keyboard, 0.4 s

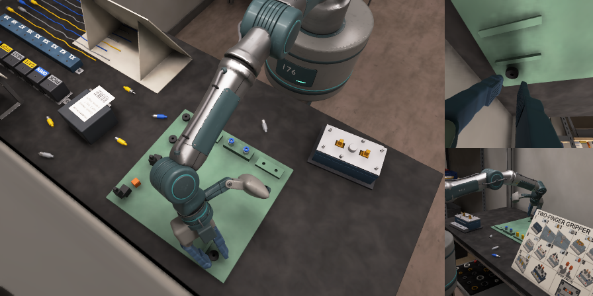R -12 760 141, 35 85 -39, 86 -13 49, 31. Base. Camera 810, -1 87 49, 100 1 0

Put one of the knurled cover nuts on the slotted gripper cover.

> a3 f19 s2 k1
